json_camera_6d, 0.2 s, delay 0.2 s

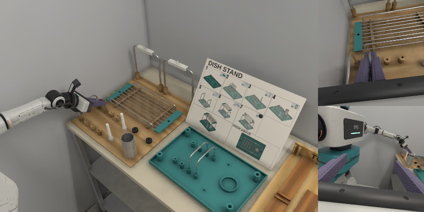R 48 447 609, -80 -31 51, 59 -56 58, 128. L -262 -15 1398, 57 4 82, 74 42 -53, 6. Base. Camera 990, -7 -73 -68
{"right": {"position": [0.048, 0.447, 0.609], "rotation": [-0.109, -0.768, -0.631, 0.587, -0.561, 0.583], "gripper": 0.128}, "left": {"position": [-0.262, -0.015, 1.398], "rotation": [0.368, -0.906, -0.208, 0.737, 0.421, -0.529], "gripper": 0.006}, "base": [0.000, 0.000, 0.000]}

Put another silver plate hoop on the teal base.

{"right": {"position": [0.047, 0.447, 0.609], "rotation": [-0.109, -0.768, -0.631, 0.587, -0.562, 0.583], "gripper": 0.128}, "left": {"position": [-0.259, -0.041, 1.369], "rotation": [0.368, -0.906, -0.209, 0.737, 0.421, -0.529], "gripper": 0.000}, "base": [0.000, 0.000, 0.000]}
